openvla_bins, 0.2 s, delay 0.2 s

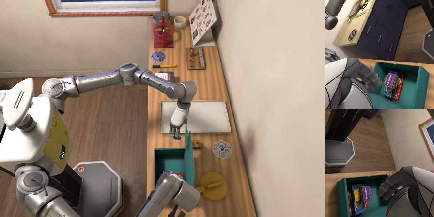R 67 356 972, 34 51 79, -63 -50 59, 63, tips 13 14 134, 24 92 135, 6 95 135, -11 97 131. L 89 103 1165, 26 55 79, 56 -75 34, 74, tips 11 -6 134, 24 -96 135, 6 -96 135, -11 -97 131. Base. Camera 2194, 0 -55 -83

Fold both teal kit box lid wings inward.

137 131 133 128 124 130 183 128 128 128 128 128 128 128 128 128 128 128 128 128 128 128 129 129 129 182 128 128 128 128 128 128 128 128 128 128 128 128 128 128 128
